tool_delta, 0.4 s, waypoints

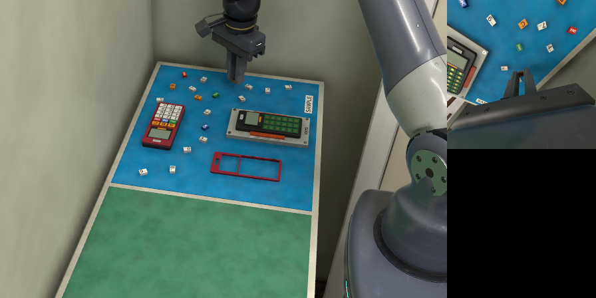R 60 734 1070, 0 100 1, -70 -1 71, 13. Base. Camera 772, 3 66 75, 100 -5 0

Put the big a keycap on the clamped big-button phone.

R521450487500501413496 B500500500
